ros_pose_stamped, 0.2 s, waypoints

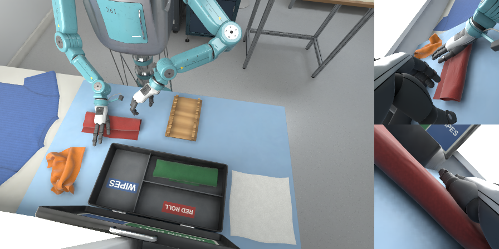R 555 -40 816, 46 7 -88, 88 12 47, 30, tips 55 104 74, 27 144 96, 4 153 102. L 456 144 947, 10 -10 -99, -70 70 -14, 60, tips 15 -9 124, 22 -84 126, 4 -84 125. Base. Camera 894 385 1683, -46 -4 -89, -14 99 3
right_pose: {position: {x: 0.5547, y: -0.0405, z: 0.8163}, orientation: {x: 0.638, y: 0.731, z: 0.183, w: 0.156}}
right_gripper: {position: 0.0295}
right_thumb: {thumb_x: 0.0553, thumb_y: 0.1040, thumb_z: 0.0736}
right_index: {index_x: 0.0266, index_y: 0.1438, index_z: 0.0965}
right_middle: {middle_x: 0.0039, middle_y: 0.1534, middle_z: 0.1019}
left_pose: {position: {x: 0.4558, y: 0.1436, z: 0.9474}, orientation: {x: -0.380, y: 0.922, z: -0.066, w: 0.027}}
left_gripper: {position: 0.0597}
left_thumb: {thumb_x: 0.0151, thumb_y: -0.0095, thumb_z: 0.1244}
left_index: {index_x: 0.0216, index_y: -0.0841, index_z: 0.1257}
left_middle: {middle_x: 0.0040, middle_y: -0.0842, middle_z: 0.1253}
base: {forward: 0.0000, left: 0.0000, turn_left: 0.000}

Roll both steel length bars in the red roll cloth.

right_pose: {position: {x: 0.5685, y: -0.0416, z: 0.8144}, orientation: {x: 0.638, y: 0.731, z: 0.182, w: 0.159}}
right_gripper: {position: 0.0299}
right_thumb: {thumb_x: 0.0551, thumb_y: 0.1041, thumb_z: 0.0746}
right_index: {index_x: 0.0267, index_y: 0.1430, index_z: 0.0972}
right_middle: {middle_x: 0.0039, middle_y: 0.1530, middle_z: 0.1022}
left_pose: {position: {x: 0.4564, y: 0.1436, z: 0.9470}, orientation: {x: -0.380, y: 0.922, z: -0.066, w: 0.027}}
left_thumb: {thumb_x: 0.0150, thumb_y: -0.0094, thumb_z: 0.1244}
left_index: {index_x: 0.0215, index_y: -0.0844, index_z: 0.1257}
left_middle: {middle_x: 0.0041, middle_y: -0.0847, middle_z: 0.1253}
base: {forward: 0.0001, left: 0.0002, turn_left: 0.000}
